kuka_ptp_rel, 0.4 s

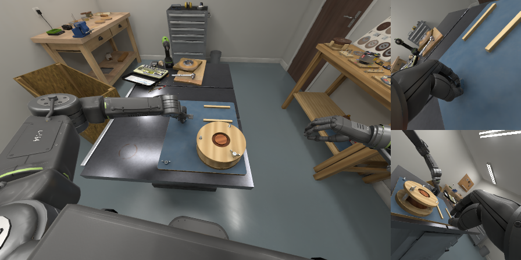R joints 123 93 -129 107 158 -50 -82, 441 -303 181, 24 52 -82, 35 74 58, 5, tips 13 31 104, 17 48 105, 3 49 105, -11 49 103, -23 51 92. L joints 82 45 -99 104 44 -62 73, 567 159 27, 0 0 -100, -100 1 0, 6, tips 13 -30 104, 18 -52 106, 3 -46 105, -10 -43 102, -24 -45 92. Torso joints 722. Base. Camera 128 13 517, 62 12 -78, 18 -98 0

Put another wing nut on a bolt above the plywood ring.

R: GRIP(5.3)
L: PTP_REL {A1 0.72, A2 0.28, A3 0.35, A4 0.53, A5 0.86, A6 -0.63, A7 -0.44}
L: GRIP(0.0)
L: SET_thumb({thumb_x 0.5, thumb_y -3.0, thumb_z -1.9})
L: SET_index({index_x 0.6, index_y 1.9, index_z -0.5})
